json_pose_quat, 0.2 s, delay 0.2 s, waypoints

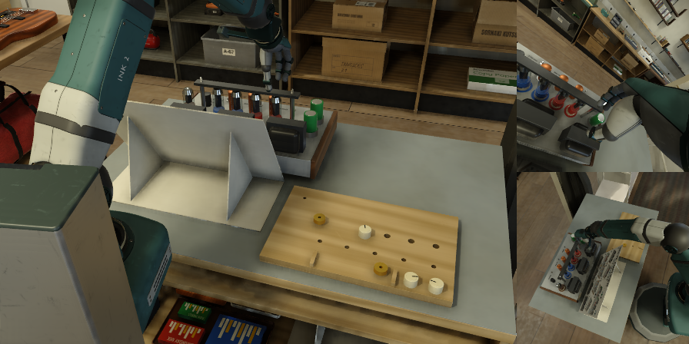R 658 -214 238, 1 0 -100, 93 -37 0, 47, tips 15 15 125, 23 76 126, 6 77 126. Base. Camera -436 -345 767, 80 13 -59, 14 -99 -3
{"arm": {"position": [0.658, -0.214, 0.238], "rotation": [0.000, -0.827, -0.562, -0.004], "gripper": 0.047, "thumb": [0.015, 0.015, 0.125], "index": [0.023, 0.076, 0.126], "middle": [0.006, 0.077, 0.126]}, "base": [0.000, 0.000, 0.000]}

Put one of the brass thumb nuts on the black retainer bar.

{"arm": {"position": [0.583, -0.282, 0.233], "rotation": [0.000, -0.849, -0.529, -0.004], "gripper": 0.036, "thumb": [0.015, 0.022, 0.125], "index": [0.023, 0.072, 0.126], "middle": [0.006, 0.072, 0.126]}, "base": [0.000, 0.000, 0.001]}
